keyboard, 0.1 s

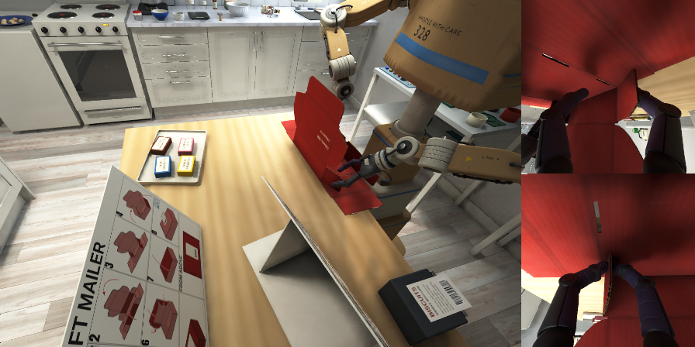R 237 602 843, -37 92 -8, 22 0 -98, 0, tips 0 -6 144, 0 8 145. L 311 586 600, -55 78 31, -44 5 -90, 61, tips 0 40 146, 0 -38 146. Base. Camera 1465, 5 70 71, 100 -6 0

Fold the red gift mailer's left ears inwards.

L> d2 w8 q4 l1 x2 thumb 0 -1 -1
